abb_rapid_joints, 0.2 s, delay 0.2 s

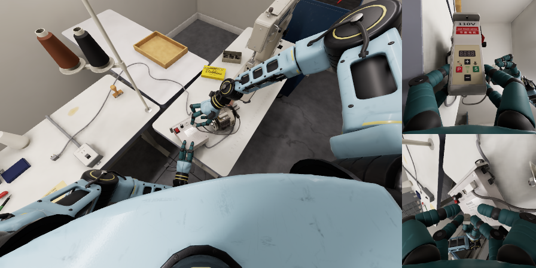R joints 101 31 -143 98 -22 18 -70, 447 -63 150, 2 61 -80, -27 -76 -59, 24, tips 19 -20 109, 19 20 109, -19 10 132, -19 -17 134. L joints 32 13 -125 71 -69 -88 -47, 365 -5 68, 93 -37 6, -6 -1 100, 49, tips 19 29 130, 19 -36 131, -19 -36 131, -19 29 130. Torso joints 797. Base. Head -12 65. Camera 115 -13 715, 42 -9 -90, -21 -98 0
T_ROB_R: MoveAbsJ [101.0,31.0,-142.7,98.5,-22.1,18.0,-70.5], vmax, fine, tool0;
T_ROB_R: g_MoveTo 23.8;
T_ROB_R: Set_thumb [18.6,-20.0,109.2];
T_ROB_R: Set_index [18.6,19.9,108.6];
T_ROB_R: Set_middle [-18.6,9.9,131.8];
T_ROB_R: Set_ring [-18.6,-17.4,134.1];
T_ROB_L: MoveAbsJ [32.0,12.6,-124.7,70.9,-69.2,-88.1,-47.2], vmax, fine, tool0;
T_ROB_L: g_MoveTo 48.5;
T_ROB_L: Set_thumb [18.6,28.9,130.2];
T_ROB_L: Set_index [18.6,-35.9,130.9];
T_ROB_L: Set_middle [-18.6,-35.6,130.9];
T_ROB_L: Set_ring [-18.6,29.1,130.5];
Set_torso [797.4];
Set_base [0.0,0.0,0.0];
Set_head [-11.9,64.6];

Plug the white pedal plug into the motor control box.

T_ROB_R: MoveAbsJ [101.3,18.0,-143.2,85.0,-25.2,32.2,-41.8], vmax, fine, tool0;
T_ROB_R: g_MoveTo 23.7;
T_ROB_R: Set_index [18.6,19.9,108.7];
T_ROB_R: Set_middle [-18.6,-0.3,127.6];
T_ROB_R: Set_ring [-18.6,-8.0,131.3];
T_ROB_L: MoveAbsJ [31.6,12.1,-124.8,69.6,-70.0,-89.0,-46.6], vmax, fine, tool0;
T_ROB_L: g_MoveTo 33.5;
T_ROB_L: Set_thumb [18.6,9.3,123.7];
T_ROB_L: Set_index [19.6,1.5,119.7];
T_ROB_L: Set_middle [-19.6,1.8,119.8];
T_ROB_L: Set_ring [-18.6,-3.0,116.2];
Set_torso [798.6];
Set_base [-0.1,0.0,0.0];
